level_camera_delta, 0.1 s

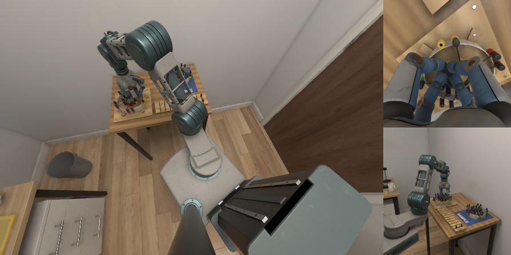R -330 583 520, 0 100 0, -92 0 -39, 17, tips 0 -19 156, 11 0 157, 0 18 157, -10 0 156. Base. Camera 652, 0 89 46, 100 0 0

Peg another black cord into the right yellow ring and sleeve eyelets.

R501506500500500500485t500526484i460501465m500457465r539501466 B500500500
